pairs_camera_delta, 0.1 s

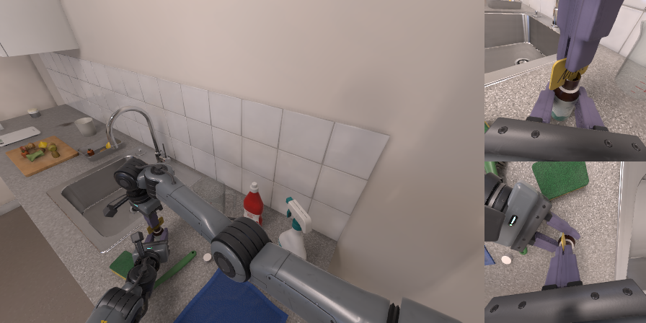R -295 201 676, 0 80 60, -83 -33 44, 1. L -295 257 724, -15 -28 95, 99 -10 13, 34. Base. Camera 693, 0 -80 -60

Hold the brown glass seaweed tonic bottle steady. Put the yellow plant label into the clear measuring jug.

R: position x=-1 y=-12 z=-8 rotation rx=+0.2 ry=-0.3 rz=-0.3 grip=-1 | L: position x=+0 y=+13 z=+7 rotation rx=-1.9 ry=+0.5 rz=+0.0 grip=-34 | base forward=+0 left=+0 turn_left=+0.0
